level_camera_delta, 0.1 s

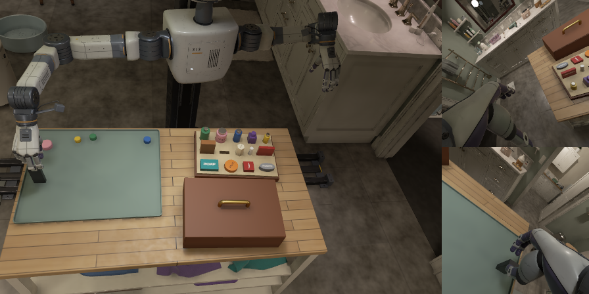R -463 1024 687, 1 100 0, 13 0 -99, 27, tips 15 26 124, 24 68 125, 6 67 125, -10 40 66, -21 39 59. L 532 854 1085, 0 100 0, -34 0 94, 96, tips 15 12 123, 21 -106 124, 4 -106 125, -13 -107 122, -28 -104 102. Base. Camera 1153, 12 77 62, 99 -15 0

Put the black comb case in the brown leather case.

R478507495500500500501t500499500i500500500m500500500r500500499l500499500 L500500500 B500500500
